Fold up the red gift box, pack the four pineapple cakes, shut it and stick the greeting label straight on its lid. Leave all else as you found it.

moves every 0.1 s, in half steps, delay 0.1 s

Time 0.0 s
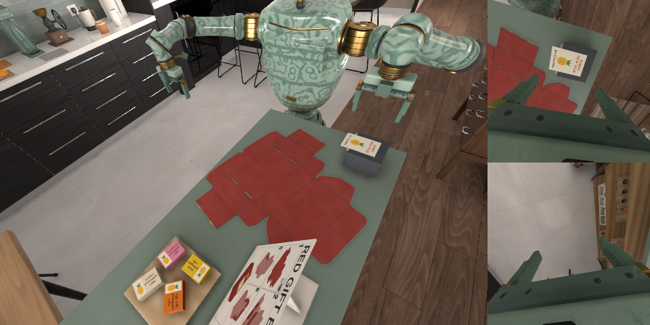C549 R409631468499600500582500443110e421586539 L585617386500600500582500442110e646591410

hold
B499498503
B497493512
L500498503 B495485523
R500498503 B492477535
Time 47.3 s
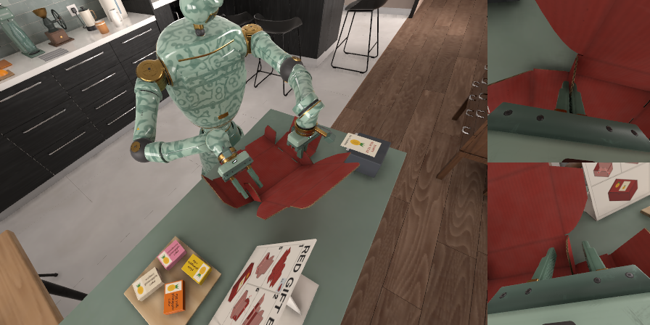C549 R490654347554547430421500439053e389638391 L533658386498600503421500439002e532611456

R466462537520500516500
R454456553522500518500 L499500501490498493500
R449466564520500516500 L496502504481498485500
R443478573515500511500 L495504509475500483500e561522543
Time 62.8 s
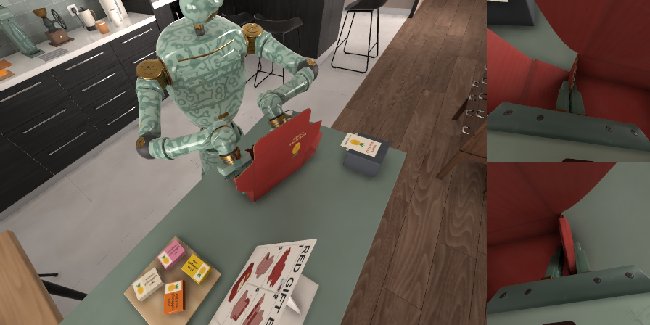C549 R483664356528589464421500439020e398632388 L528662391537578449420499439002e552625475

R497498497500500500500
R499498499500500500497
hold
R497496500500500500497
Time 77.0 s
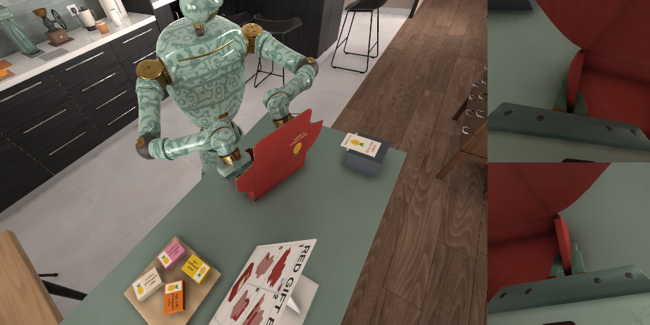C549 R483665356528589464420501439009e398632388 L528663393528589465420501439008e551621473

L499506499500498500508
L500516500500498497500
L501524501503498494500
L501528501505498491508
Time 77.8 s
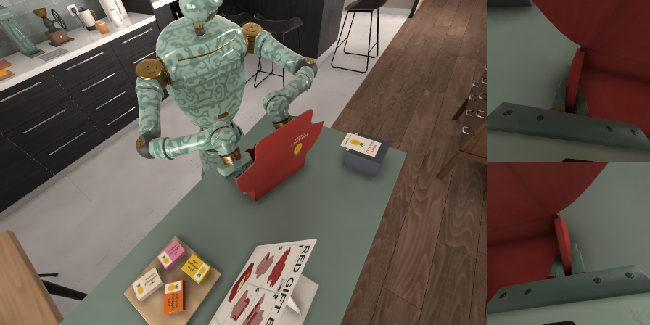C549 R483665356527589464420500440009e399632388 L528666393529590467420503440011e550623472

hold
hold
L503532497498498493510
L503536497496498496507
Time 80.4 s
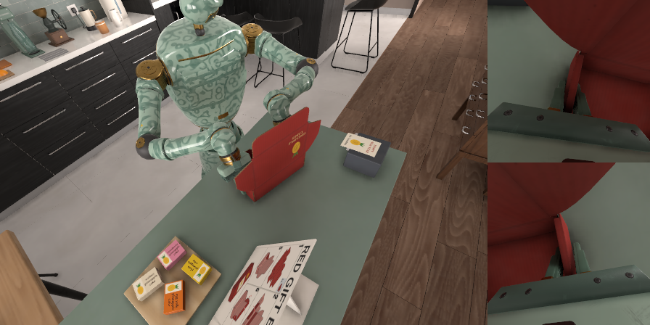C549 R483665356528589464421500439015e398632388 L528665392527589464421499439029e551623473

R499492501500500500505 L499494501500500500500
R497454506 L496456504
R493412510 L493412510500500500503
R488392516 L491392519500500500500
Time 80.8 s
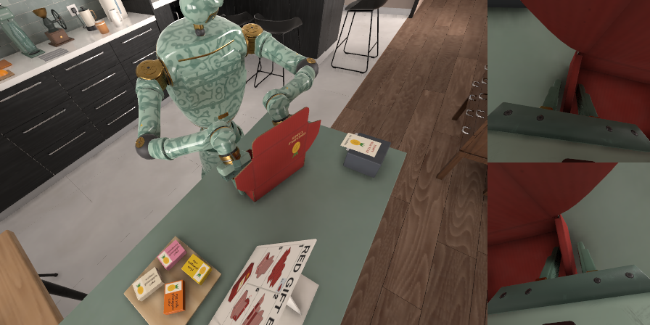C549 R483659357528589464421500439032e398628387 L528660393527589464421500439033e552618473

R482400522501502501506 L493400529501500501505
R476420532504502504500 L500418544504502504500
R468440544506504505505 L507436563506502505505
R458460557509504505500 L515456587509504505500
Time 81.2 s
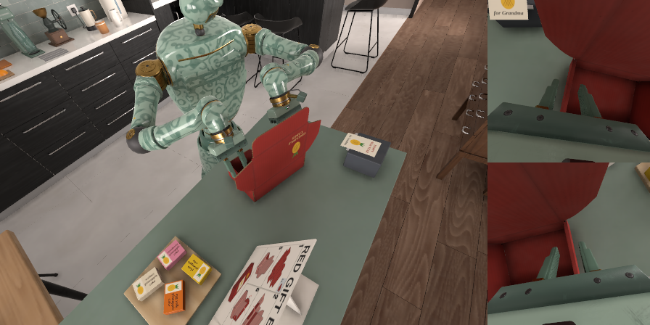C549 R479642361527590465420500440038e397619384 L527642398526590464420500440038e555608474

R449476564510506507506 L520472603510506507506
R446486570512506508500 L524482609512506508500
R446490570510506510505 L524484612513506509505
R445490572513506509500 L523484614514506508500
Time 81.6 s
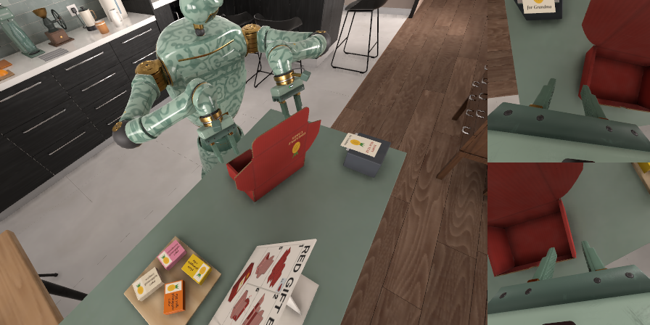C549 R469636375521593470418501443054e388609383 L531635421521593469418499443054e567600493

R445490572513506509505 L523484614513506507505
R448490569512506508500e473470502 L523484608512506508500
R454492561512504508500 L519488597512504508500
R469494542507504507500 L513492566
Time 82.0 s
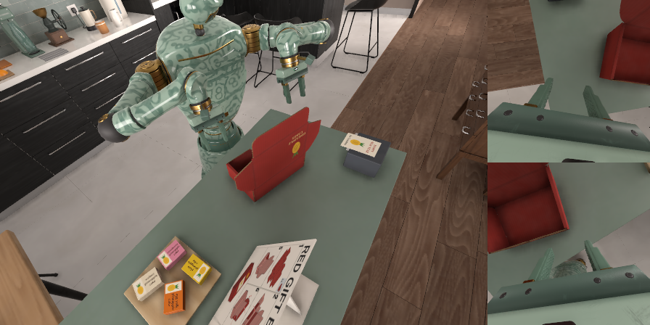C549 R458634389516596476415500447059e382602383 L536632444514596476415499447059e572598513

R482498522504502504500 L506496535506502503500
L502498513
R497500503
hold
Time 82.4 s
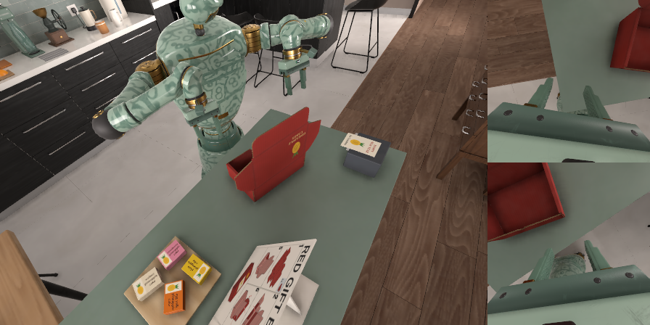C549 R455634393513597478415500448059e381600383 L537631450513597478415500448059e573597517

hold
hold
hold
B503497501
B507494503
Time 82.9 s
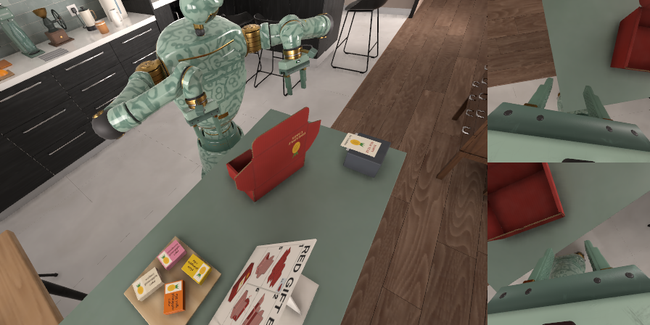C549 R454634393513597479415500447059e381600383 L537631450513597479415500448059e573597517

B512490506
B516486508
L500500500 B519483510
B521482511
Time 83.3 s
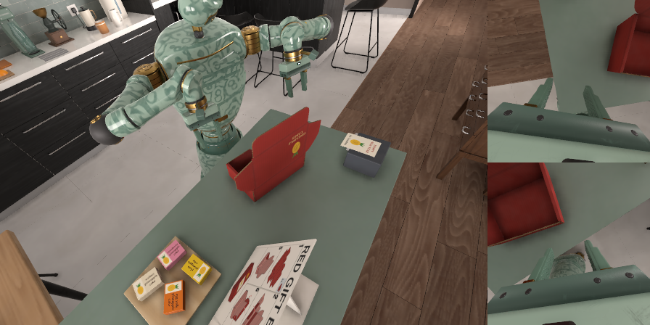C549 R456634387513597479416500446059e382600377 L537631445513597479416500446059e572597513

B522481511
B522481511
B520482510
B517485508
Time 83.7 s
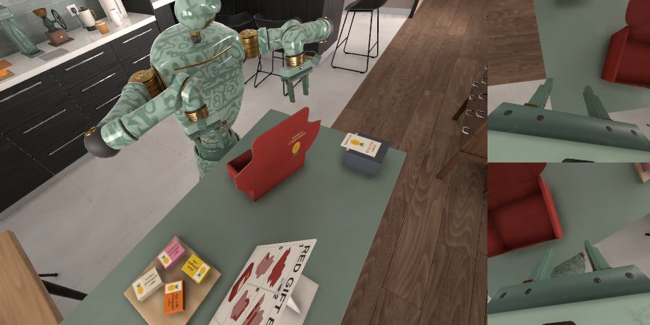C549 R458634375514597479418500443059e385600361 L537631436514597480418500443059e570597504

B514488506
B509492504
hold
hold
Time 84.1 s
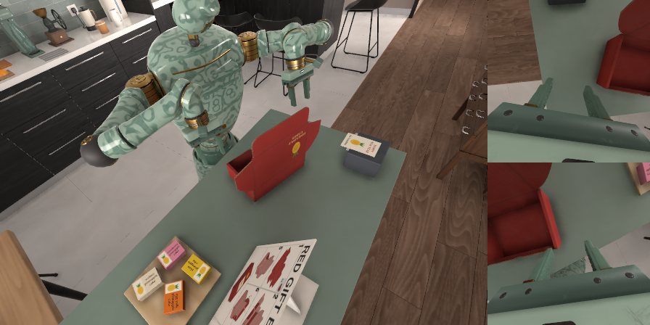C549 R459634369514597480419500442059e386600355 L538631432514597480418500442059e569597501

hold
hold
hold
Re494490500
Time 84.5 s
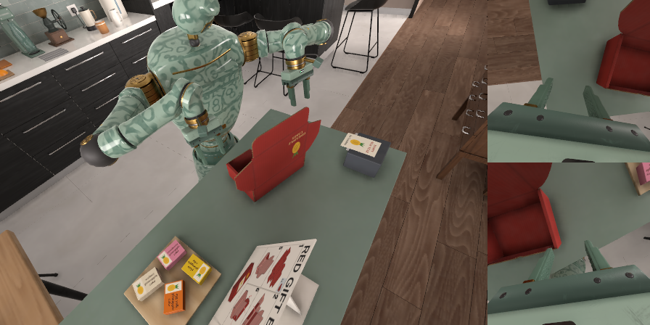C549 R459634370514597480419500442059e386600355 L538631432514597480418500442059e569597501

Re492470503
Re487456505
Re488450508
Re486448509
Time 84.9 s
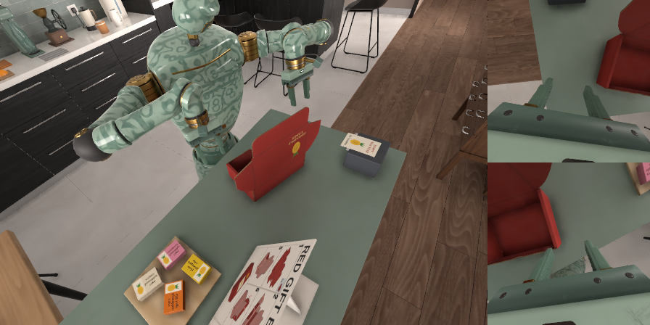C549 R459634370514597479418500442059e384593356 L538631432514597480418500442059e569597501

Re490462507
hold
hold
R497500494500500500504
